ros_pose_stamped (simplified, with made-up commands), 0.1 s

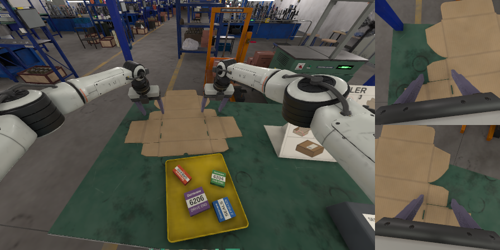R 704 -133 39, 24 7 -97, 9 -99 -5, 90. L 682 187 39, 25 -4 -97, 6 -100 6, 90. Base. Head 0 46. Camera 151 0 482, 70 0 -72, 0 -100 0
right_pose: {position: {x: 0.7045, y: -0.1327, z: 0.0391}, orientation: {x: -0.991, y: -0.039, z: -0.122, w: 0.032}}
right_gripper: {position: 0.0900}
left_pose: {position: {x: 0.6818, y: 0.1871, z: 0.0393}, orientation: {x: 0.991, y: 0.034, z: 0.126, w: 0.025}}
left_gripper: {position: 0.0900}
base: {forward: 0.0000, left: 0.0000, turn_left: 0.000}
head: {pan: 0.001, tilt: 0.799}

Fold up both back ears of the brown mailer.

right_pose: {position: {x: 0.7102, y: -0.1327, z: 0.0376}, orientation: {x: -0.990, y: -0.039, z: -0.129, w: 0.030}}
left_pose: {position: {x: 0.6877, y: 0.1871, z: 0.0372}, orientation: {x: 0.990, y: 0.034, z: 0.132, w: 0.023}}
base: {forward: 0.0001, left: 0.0000, turn_left: 0.000}
head: {pan: 0.000, tilt: 0.797}
